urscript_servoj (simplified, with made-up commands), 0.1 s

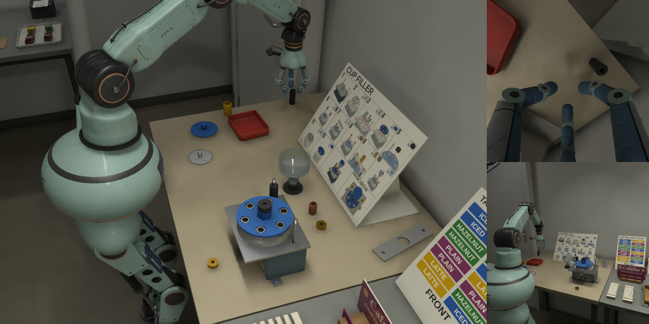R joints -20 53 67 -2 55 8, 593 219 906, 1 1 -100, 98 22 1, 35, tips 0 -25 146, 22 13 147, -22 12 146. Torso joints 308. Base. Camera 25 -1126 1727, 22 75 -62, 96 -29 -2
servoj([-0.3464, 0.9187, 1.1714, -0.0361, 0.9514, 0.1450])
rq_move(193)
set_thumb([0.000, -0.025, 0.146])
set_index([0.022, 0.013, 0.147])
set_middle([-0.022, 0.012, 0.146])
set_torso([0.308])
set_base([0.000, 0.000, 0.0000])

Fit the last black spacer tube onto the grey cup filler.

servoj([-0.3884, 1.0357, 0.9567, -0.0411, 1.0589, 0.1601])
set_thumb([0.000, -0.026, 0.146])
set_index([0.022, 0.013, 0.146])
set_base([0.000, 0.000, -0.0001])
